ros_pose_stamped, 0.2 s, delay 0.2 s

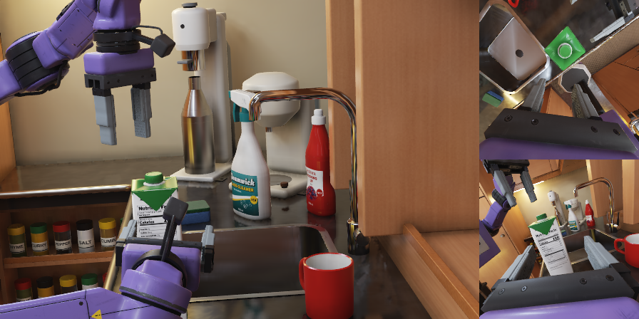R 555 -228 1091, 8 100 5, 99 -7 -12, 94. L 493 -93 1211, 0 0 -100, -76 -65 0, 52. Camera 614 -1273 1442, 4 97 -23, 100 -5 -5
right_pose: {position: {x: 0.5554, y: -0.2281, z: 1.0905}, orientation: {x: -0.533, y: -0.436, z: -0.501, w: 0.525}}
right_gripper: {position: 0.0940}
left_pose: {position: {x: 0.4930, y: -0.0928, z: 1.2107}, orientation: {x: -0.909, y: 0.416, z: 0.000, w: 0.001}}
left_gripper: {position: 0.0519}

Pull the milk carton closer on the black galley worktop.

right_pose: {position: {x: 0.5362, y: -0.2217, z: 1.0807}, orientation: {x: -0.485, y: -0.515, z: -0.481, w: 0.518}}
left_pose: {position: {x: 0.4951, y: -0.1007, z: 1.2055}, orientation: {x: -0.871, y: 0.491, z: 0.000, w: 0.000}}
